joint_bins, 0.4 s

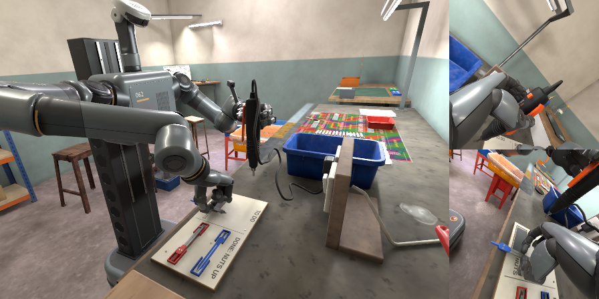R joints 61 93 -68 119 118 -47 -45, 503 -245 19, 1 -2 -100, 30 95 -1, 0, tips 17 34 108, 24 53 109, 6 45 64, -13 40 58. L joints 33 34 -47 120 -2 -31 138, 553 -99 221, 14 -99 -2, -99 -14 -1, 40, tips 16 -18 124, 26 -75 124, 6 -75 125, -13 -39 59. Torso joints 500. Base. Camera 751 -664 370, -42 83 -37, 90 43 -5

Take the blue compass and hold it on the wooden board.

128 128 128 128 128 128 128 1 128 128 128 128 128 128 128 128 128 128 128 128 128 128 128 128 128 128 128 67 128 128 128 128 128 128 128 128 128 128 128 128 128 128 128 128
